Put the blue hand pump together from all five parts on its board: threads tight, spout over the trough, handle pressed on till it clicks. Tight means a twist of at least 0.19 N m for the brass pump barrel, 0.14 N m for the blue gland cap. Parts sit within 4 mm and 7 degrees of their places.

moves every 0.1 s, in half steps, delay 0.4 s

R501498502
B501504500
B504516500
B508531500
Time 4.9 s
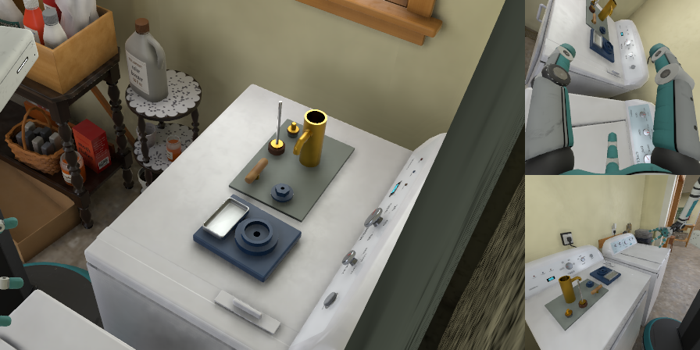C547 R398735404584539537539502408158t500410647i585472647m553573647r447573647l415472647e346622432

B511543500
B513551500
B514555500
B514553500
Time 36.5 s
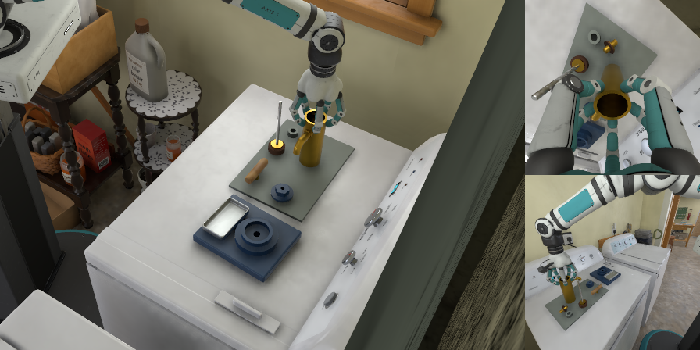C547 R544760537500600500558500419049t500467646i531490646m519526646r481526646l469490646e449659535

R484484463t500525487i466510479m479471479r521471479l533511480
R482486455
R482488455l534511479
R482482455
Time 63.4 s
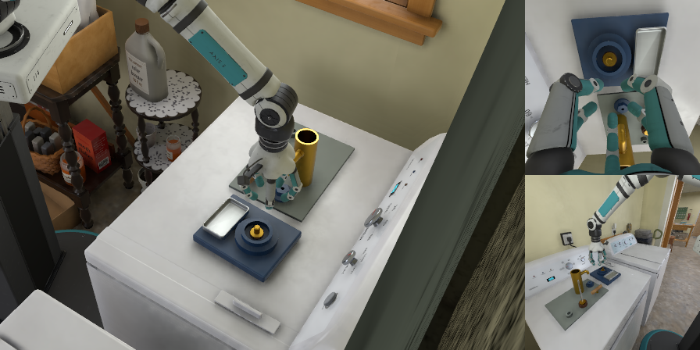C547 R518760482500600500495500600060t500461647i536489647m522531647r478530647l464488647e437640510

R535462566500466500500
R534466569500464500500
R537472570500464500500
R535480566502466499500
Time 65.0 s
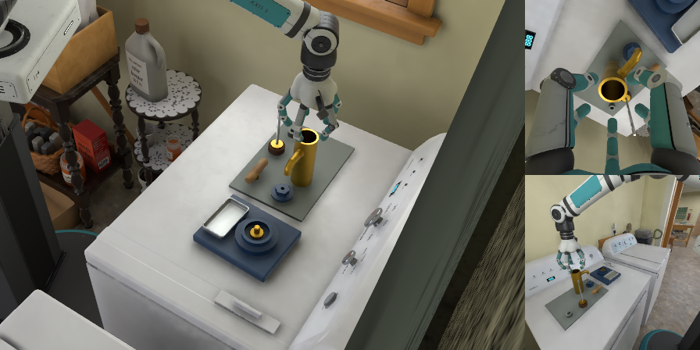C547 R538749519500600500432500573078t500453647i545485647m528538647r472538647l456486647e444646527

hold
R496496495
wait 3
R497512499t500504500i496501500m498497500r502497500l504501500
R496528499t500506500i495502500m497496500r503496500l505502500
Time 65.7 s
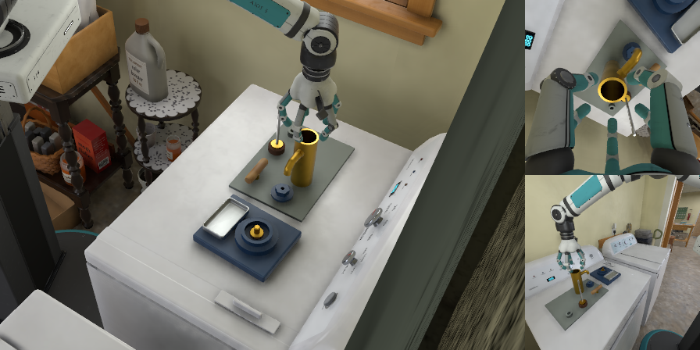C547 R538749519500600500432500573078t500453647i545485647m528538647r472538647l456486647e444646527

R495536497i495502500m497496500r503496500
R497534497t500504499i495502499m497496499r503496499l505502499
R497528499t500510497i486505496m491489496r509488496l514504496
R496522499t500500499i499500500m499499500r501499500l501500500
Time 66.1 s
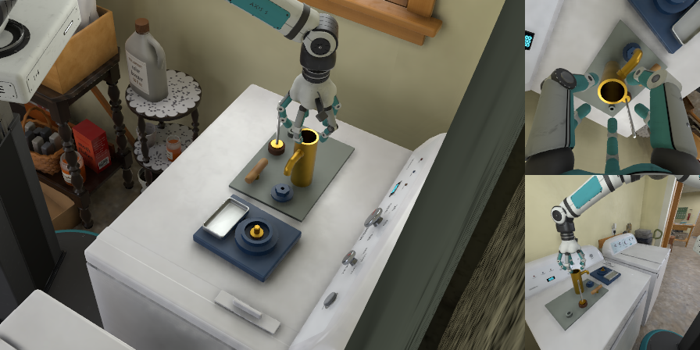C547 R538751519500600500432500573074t500455647i543486647m527537647r473537647l457486647e444647527

Rt500498501l497499501
R497502497i506498502m504505502r496506502l493498502
Rt500498501r498503501l496499501
Rl499500500
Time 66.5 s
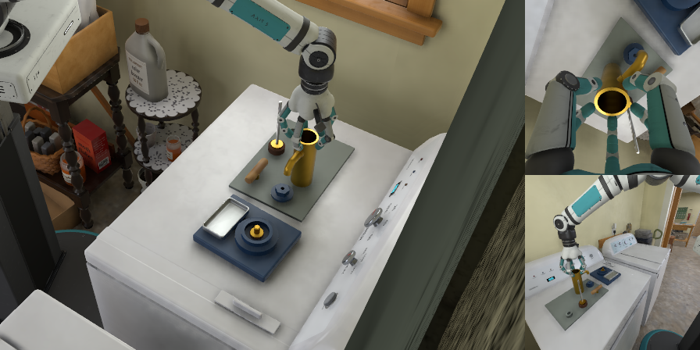C547 R538759519500600500432500573054t500464645i533489645m520529645r479528645l467489645e446651527

Rt500502500i498501500m499499500r501498500l502501500
Rt500505500i495502500m497496500r503496500l505502500
R497500499t500505500i495502500m495493500r503496500
Rt500505500i495502500m497496500r503496500l505501500
Rt500505500i495502500m497496500r503496500l505501500
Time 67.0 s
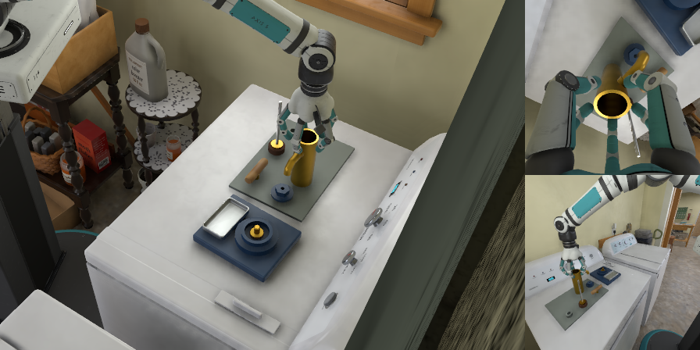C547 R538759519500600500432500573065t500460647i538487647m524533647r476533647l461488647e446652526

Rt500501500i499500500m499499500r501499500l501500500
Rt500511495i485505493m490486493r510487493l515505493
Rt500521489i471509484m482475484r518475484l529509484
Rt500525487i466511480m479471480r521471480l534511480
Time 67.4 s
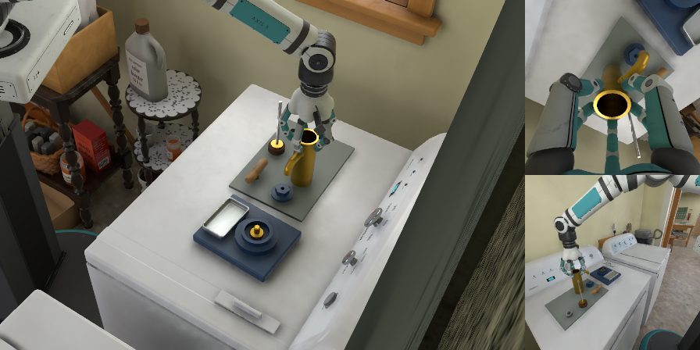C547 R538759519500600500432500573054t500465647i533489647m521528647r479529647l466489647e446652527

Rt500525487i466511479m478470478r522471479l534511479
Rt500526486i465512478m477469477r523469478l536512478
R496494499i464512477r523469477
R496492499
Rm476469477
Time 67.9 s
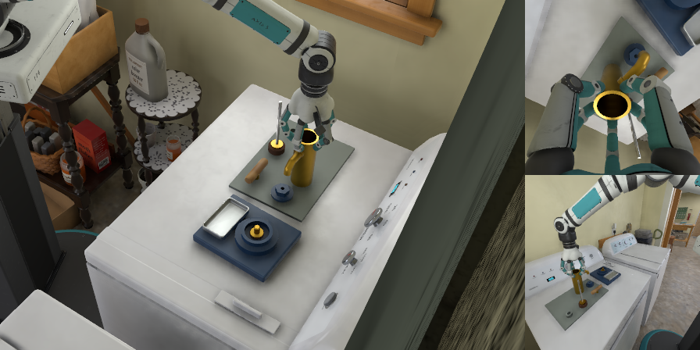C547 R538760519500600500432499573049t500468645i530490646m520526646r480527646l469490645e446652527

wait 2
R497474497500510500500
R494454494500520500500
R491440484499528498500
R483434474498534501500
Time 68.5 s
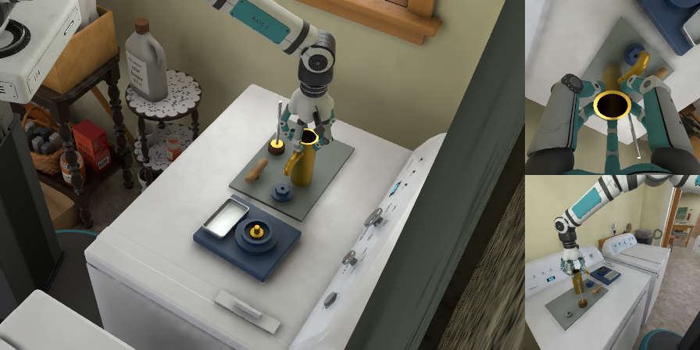C547 R538760519500600500432500573048t500468645i530490646m520526646r480526646l469490645e446651527

R478444463498538501500
R476458457500538500500
R473472454501538502500
R472476452501538502500i465512477m476470476r523470477
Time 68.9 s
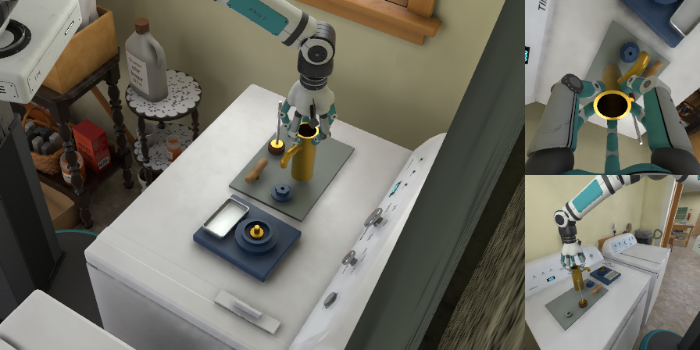C547 R536751516500600500447500585048t500468645i530490646m520526646r480526646l469490645e443645525

R470478451500538500500
R470478451498538501500
R470478451499538503500
R472480450499538503500
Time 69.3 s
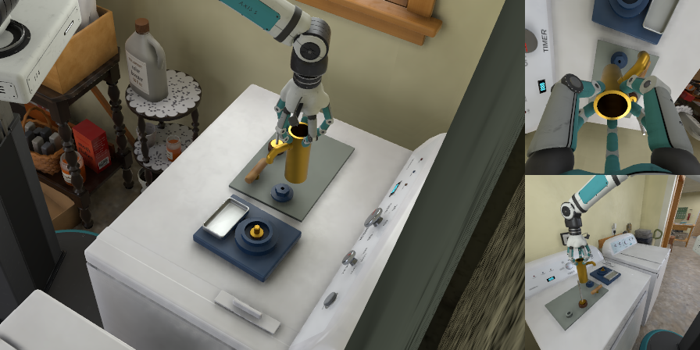C547 R532745508500600500470500596048t500468645i530490646m520526646r480526646l469490645e440640522

R472482450500536500500
R470482451500536500500
R470480451499538503500
R471478453499538503500
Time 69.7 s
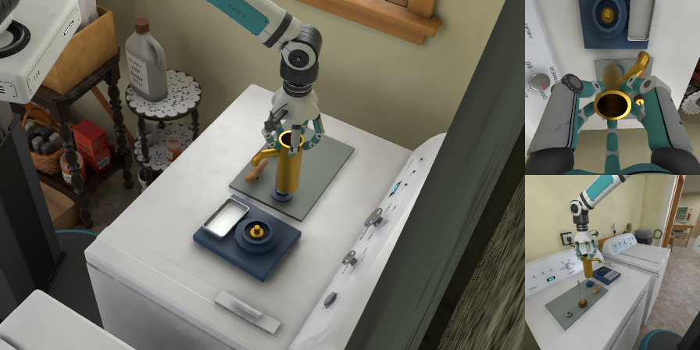C547 R525742496499600500503500600049t500468645i530490646m519526646r480526646l469490645e436634517

R471482453500538500500
R471482453500538500500
R470482451499538503500
R470484451499536503500
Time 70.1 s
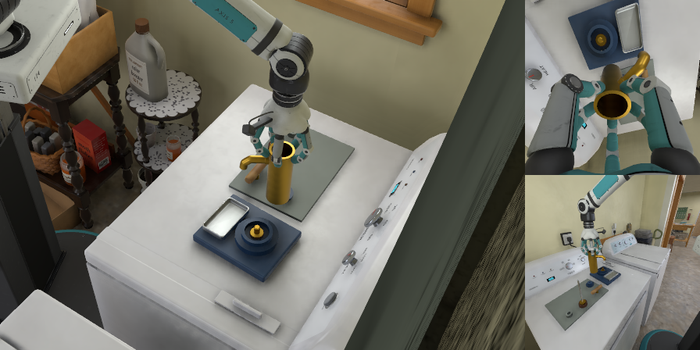C547 R520740487499600500527500596049t500468645i530490646m519526646r480526646l469490645e433632513

R472490450501536502500
R473496454500536500500
R479514467500530500500
R486530483500522500500
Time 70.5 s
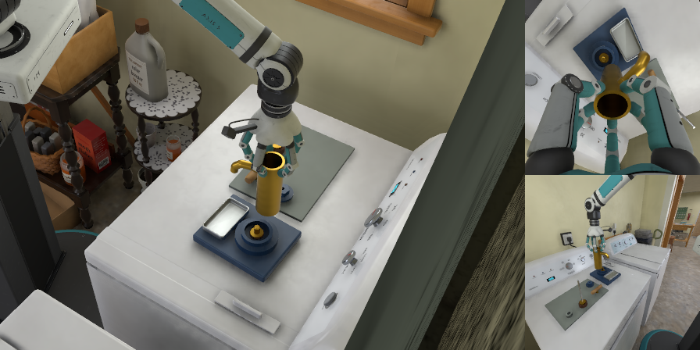C547 R514738475499600500556501583049t500468645i530490646m519526646r480526646l469490645e429629508

R494530495501512502500m475470475r524470477l535512478
R497520499
R496504501
R494496502
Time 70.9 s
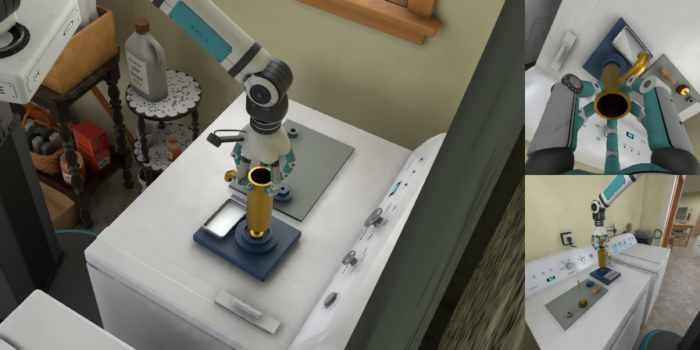C547 R510742468499600500572500569049t500468645i530490646m519526646r480526646l469490645e428629505

hold
R498492501
hold
hold
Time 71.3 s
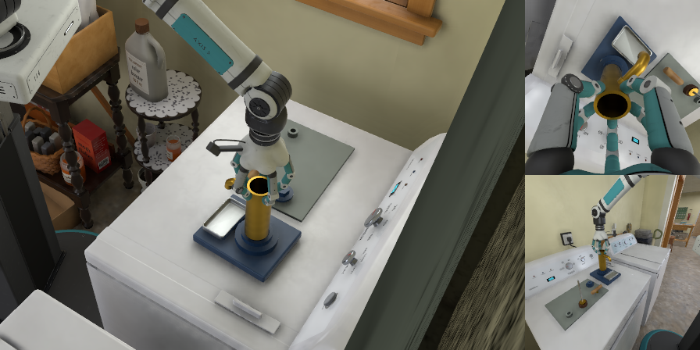C547 R510747467498600501574501567049t500468645i530491646m519526646r480526646l469490645e430632503

hold
hold
hold
hold
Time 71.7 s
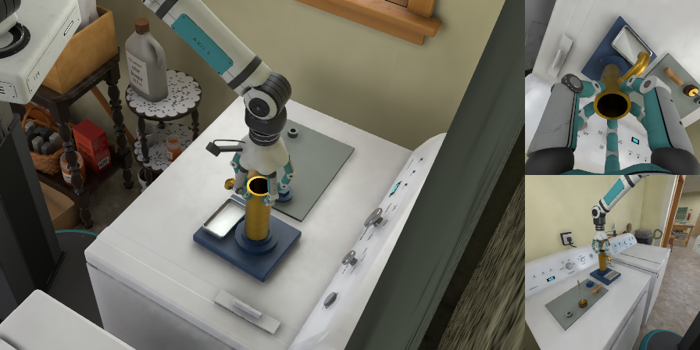C547 R510747467498600501574501567049t500468645i530491646m519526646r480526646l469490645e430632503

R499492503
hold
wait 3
R497492503500498500500
R499494503
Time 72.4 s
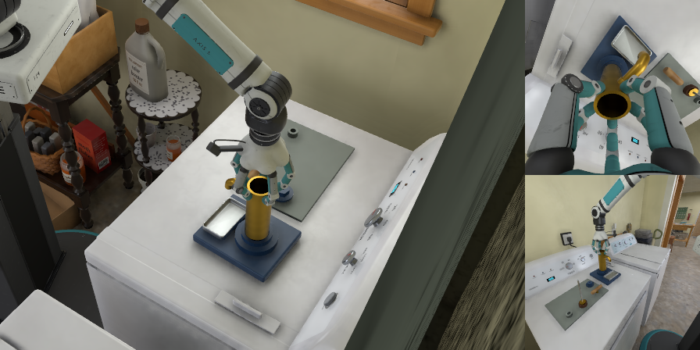C547 R510747468498600501574501567049t500468645i530491646m519526646r480526646l469490645e430632503

R499496503m475470475r525471477l535513478
R498496501
R496496501
R496498501
R496500501
R498500501
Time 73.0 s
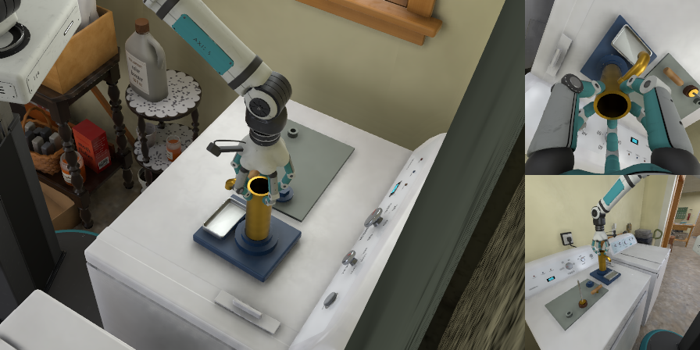C547 R510748468499600500574501567049t500468645i530491646m519526646r480527646l469490645e431633504

hold
hold
R498494501500510500500
R497494499499524498500
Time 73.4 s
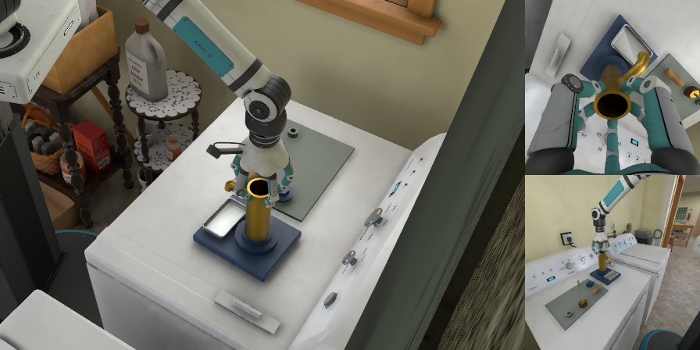C547 R510750468499600500574501567048t500468645i530490646m519526646r481526645l469490645e431633503

R497494499499544498500
R498494501500562500500
R498496501498582501500
R498496501498596501500
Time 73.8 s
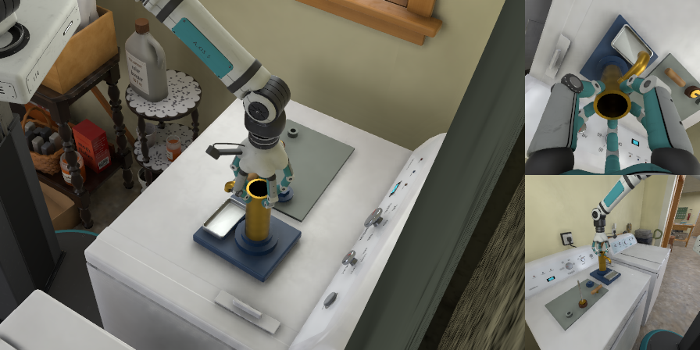C547 R510750468499600500576500565048t500468645i530490646m519526646r481527645l469490645e431633503

R497494499500604500500
R497494499500606500500
R497496499500604500500
R497496499500604500500
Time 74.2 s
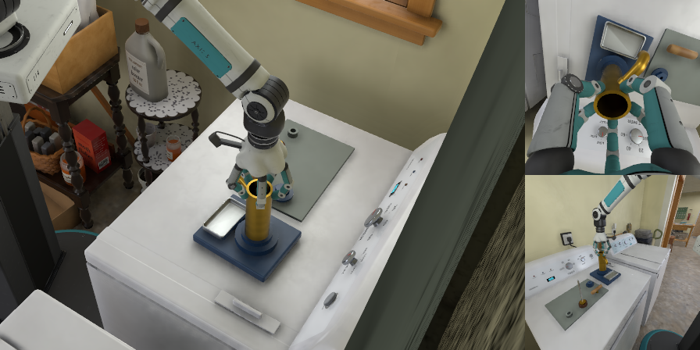C547 R510750468500600500596500526048t500468645i530490645m519526646r481527645l469490645e431633503

R497494499500606500500
R497494499501606502500
R497496499501604502500
R496494499498604501500
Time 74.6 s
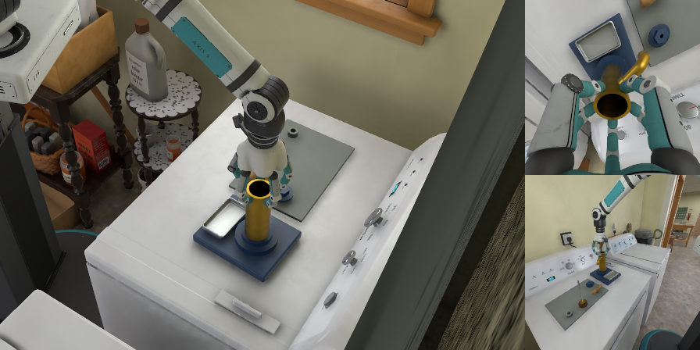C547 R510750468500600500587500451048t500468645i530490645m519526646r481527645l469490645e431633503

R496494499498606501500i465514477m474470475r524470477l535512478
R496496499500606500500
R496496499500606500500
R496494499500604500500
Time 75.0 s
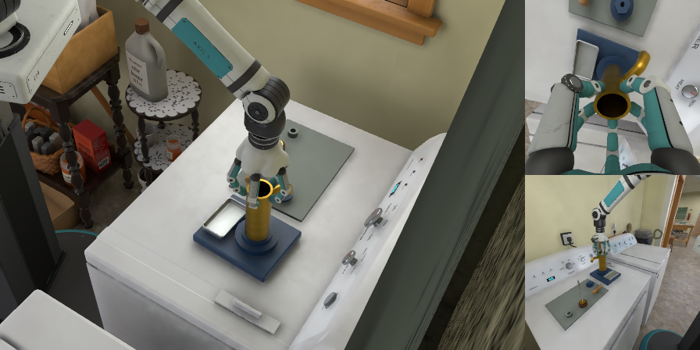C547 R510750468499600501527501404048t500468645i530490645m519526645r481527645l469490645e431633503

R496494499500604500500
R496496499500606500500
R496496499500606500500
R496494501500604500500
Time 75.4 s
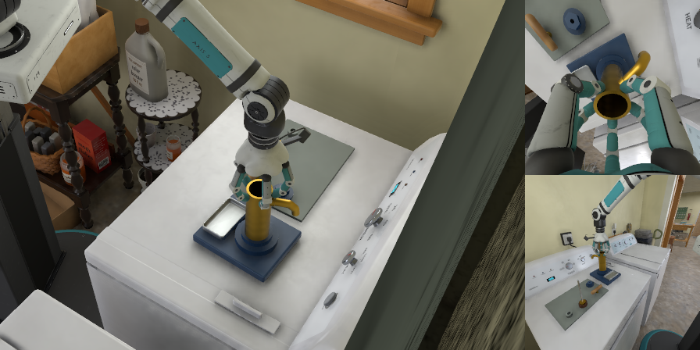C547 R510750468500600500442500419048t500468645i530491645m519526646r480527645l469490645e431633503

R496494501500594500500
R496494501500558500500
hold
hold
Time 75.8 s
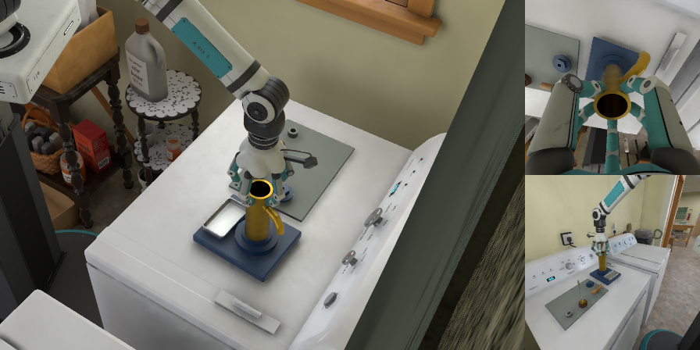C547 R510750468500600500403500474048t500468645i530491645m519526646r480526645l469490645e431633503

Rt500525487i467512479m476470476r524472478l534512480
R496500501500498500500t500512495i482506492m487484491r513485492l517506493
R496498501500496500500t500499500i499500500m499500500r500499500l501500500
R496496501500494500500i501500500m500501500r500501500l499500500
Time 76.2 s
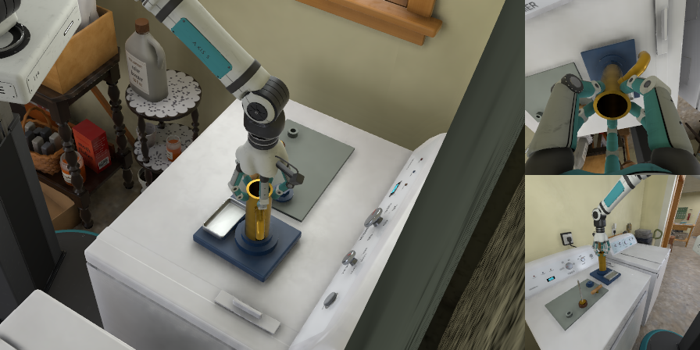C547 R510750468500600500402500519048t500468645i530491645m519526646r480526645l469490645e431633503

R496496501500492500500r500501500
R498496501500486500500t500500499m500500499
R498496501500476500500i500500499m501500500r500501500l499501500
R496496501500446500500t500497500i502499500m502502500r499503500l497500500
R496498501500414500500r499503499l497500499
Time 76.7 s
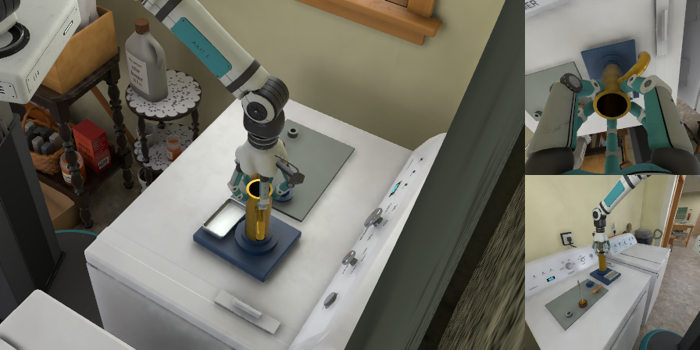C547 R510750468500600500401500517052t500466646i532490646m520528646r479527646l467488646e431633503

R498498501500398500500t500498500i502499500r499501500
R498498501502396499500t500500499l500500499
R497498499502396499500t500500501i502499500l500500501
R497498499500396500500t500499501m501501500r500501500l499499501
